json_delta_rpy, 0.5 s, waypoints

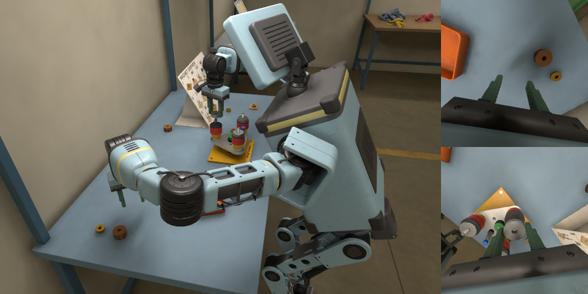R 462 -88 193, 0 0 -100, 97 -26 0, 43. L 543 393 83, 0 0 -100, 69 72 0, 50. Base. Camera -20 932 774, 34 -76 -56, -91 -41 -1

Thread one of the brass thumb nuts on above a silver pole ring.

{"right": {"position": {"x": 0.0, "y": -0.2, "z": 0.3}, "grip": 0.29}, "left": {"position": {"x": 75.5, "y": 95.2, "z": -35.2}, "rotation": {"roll": 0.1, "pitch": -0.5, "yaw": 6.8}}, "base": {"forward": 0.1, "left": -0.2, "turn_left": 0.0}}
